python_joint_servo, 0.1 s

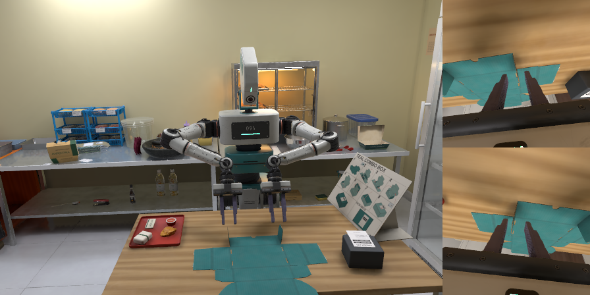R joints 95 36 -114 111 48 -64 91, 552 -146 82, 58 0 -82, 1 100 0, 40. L joints 86 25 -103 104 47 -74 90, 553 71 83, 57 0 -82, 0 100 0, 40. Torso joints 385. Base. Camera 1769 -197 768, -96 2 -27, 3 100 -3
right.servo_j([1.660, 0.630, -1.997, 1.936, 0.835, -1.115, 1.588])
right.gripper.move(0.040)
left.servo_j([1.503, 0.442, -1.796, 1.824, 0.815, -1.285, 1.569])
left.gripper.move(0.040)
torso.move(0.385)
base.move(0.000, 0.000, 0.000)

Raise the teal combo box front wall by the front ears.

right.servo_j([1.593, 0.606, -2.009, 1.841, 0.796, -1.053, 1.562])
right.gripper.move(0.026)
left.servo_j([1.443, 0.409, -1.815, 1.733, 0.768, -1.231, 1.559])
left.gripper.move(0.026)
